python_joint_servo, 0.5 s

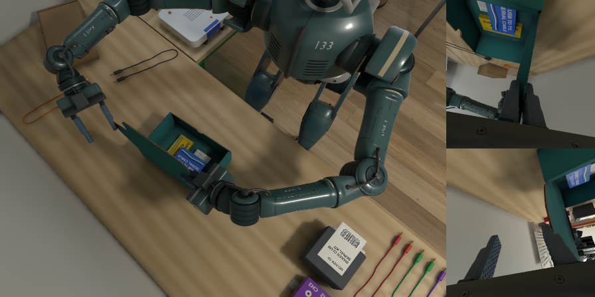R joints 91 60 -83 65 -44 70 -65, 595 -326 954, 36 74 -57, -90 43 0, 60. L joints 83 17 -71 64 -58 65 -55, 564 -63 948, -5 -84 -53, 100 -6 0, 7. Torso joints 253. Base. Camera 701 158 1725, -30 -22 -93, -55 83 -2
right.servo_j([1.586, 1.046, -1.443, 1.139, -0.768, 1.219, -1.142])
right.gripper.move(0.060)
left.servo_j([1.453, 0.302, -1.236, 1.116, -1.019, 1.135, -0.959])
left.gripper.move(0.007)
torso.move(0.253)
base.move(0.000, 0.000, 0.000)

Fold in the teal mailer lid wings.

right.servo_j([1.557, 1.036, -1.413, 1.173, -0.720, 1.361, -1.263])
left.servo_j([1.452, 0.302, -1.236, 1.116, -1.020, 1.133, -0.958])
left.gripper.move(0.000)
